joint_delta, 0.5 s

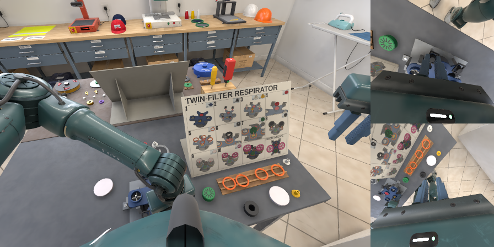R joints 119 79 -99 125 -74 103 -111, 330 -330 317, 0 0 -100, -38 -92 0, 21. L joints 87 17 -116 124 -109 70 138, 268 35 72, 1 0 -100, -44 90 0, 14. Torso joints 499. Base. Head 0 45. Camera 108 0 570, 71 0 -70, 0 -100 0

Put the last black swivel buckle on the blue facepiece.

R502499501498502502500500 L500501502504499503503515 B500500500
